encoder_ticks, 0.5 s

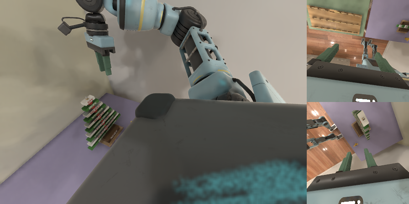R joints 144 59 -104 98 115 -97 146, 463 -324 422, 4 14 -99, 96 -27 0, 38. L joints 12 141 36 86 142 -108 26, 371 344 609, 0 0 -100, 0 -100 0, 110. Torso joints 461. Base. Head -63 45. Camera 116 -73 621, 32 -63 -71, -89 -46 0
3692,2716,869,3168,3356,947,3712,38,2181,3647,2456,3030,3659,823,2339,110,461,0,0,2048,1334,2558

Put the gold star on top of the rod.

3691,2716,869,3167,3356,946,3710,38,2181,3647,2456,3030,3659,824,2340,110,461,-24,16,1982,1334,2558
